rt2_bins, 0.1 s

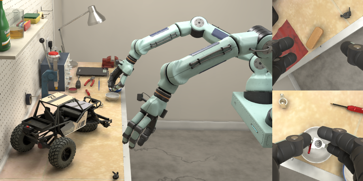R 864 -337 88, 53 4 -85, 35 -92 17, 18, tips 0 -22 176, 15 9 175, -15 27 178. L 782 524 203, 46 19 -87, -47 -77 -42, 78, tips 0 51 177, 15 -50 178, -15 -49 178. Camera 874 1725 860, -7 -93 -36, -100 5 4

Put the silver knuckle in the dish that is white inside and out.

0 128 128 128 128 128 128 250 128 128 128 128 128 128 128 128 128 128 128 128 128 128 128 124 128 128 128 128 128 128 128 128 128
